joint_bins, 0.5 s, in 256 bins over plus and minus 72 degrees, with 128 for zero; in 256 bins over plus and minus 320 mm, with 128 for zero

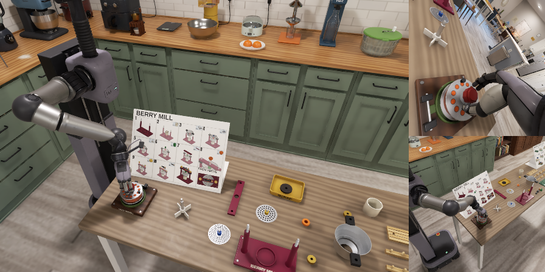R joints 135 64 19 119 52 65 -66, 451 -328 95, -1 0 -100, 64 -77 -1, 40, tips 13 13 104, 20 66 105, 5 66 105, -8 34 55. Torso joints 807. Base. Camera 1029 -807 921, -35 68 -64, 89 45 -1

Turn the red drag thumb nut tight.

157 145 103 128 127 102 74 128 128 128 128 128 128 128 128 128 128 128 128 128 128 128 128 128
